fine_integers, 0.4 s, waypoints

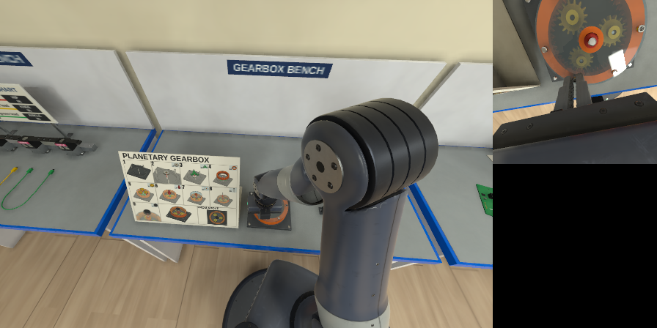R 271 273 76, 0 0 -100, 51 -86 0, 7. Base. Camera 5 191 751, 53 30 -80, 49 -87 0
27124,27315,7635,-30315,-8240,-13,749,0,0,0

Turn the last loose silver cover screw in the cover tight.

27119,27280,7682,-29960,-9477,-7,43,-4,10,-1
